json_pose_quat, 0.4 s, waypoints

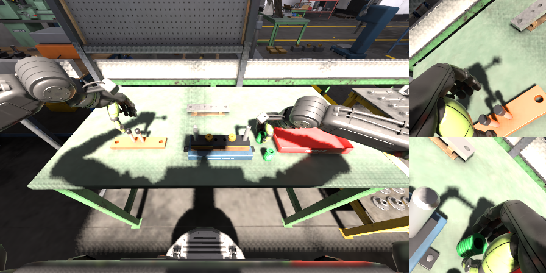R 477 -232 37, 0 0 -100, 100 9 0, 39, tips 16 20 125, 21 75 126, 4 73 125, -12 70 122, -29 73 110. L 460 268 128, -1 -7 -100, -100 5 0, 66, tips 15 -6 124, 21 -87 126, 4 -87 125, -12 -88 122, -28 -89 109. Base. Head 0 48. Camera 101 0 446, 67 0 -74, 0 -100 0
{"right": {"position": [0.477, -0.232, 0.037], "rotation": [0.001, 0.676, 0.737, -0.002], "gripper": 0.039, "thumb": [0.016, 0.020, 0.125], "index": [0.021, 0.075, 0.126], "middle": [0.004, 0.073, 0.125], "ring": [-0.012, 0.070, 0.122], "little": [-0.029, 0.073, 0.110]}, "left": {"position": [0.460, 0.268, 0.128], "rotation": [0.027, 0.688, -0.725, 0.025], "gripper": 0.066, "thumb": [0.015, -0.006, 0.124], "index": [0.021, -0.087, 0.126], "middle": [0.004, -0.087, 0.125], "ring": [-0.012, -0.088, 0.122], "little": [-0.028, -0.089, 0.109]}, "base": [0.000, 0.000, 0.000], "head": [0.002, 0.836]}

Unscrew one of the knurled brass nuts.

{"right": {"position": [0.473, -0.216, 0.135], "rotation": [0.001, 0.672, 0.740, -0.002], "gripper": 0.045, "thumb": [0.015, 0.017, 0.125], "index": [0.021, 0.076, 0.126], "middle": [0.004, 0.076, 0.125], "ring": [-0.012, 0.076, 0.122], "little": [-0.027, 0.079, 0.109]}, "left": {"position": [0.459, 0.268, 0.128], "thumb": [0.015, -0.007, 0.124], "middle": [0.004, -0.088, 0.125], "ring": [-0.012, -0.087, 0.122], "little": [-0.027, -0.089, 0.109]}, "head": [0.001, 0.834]}
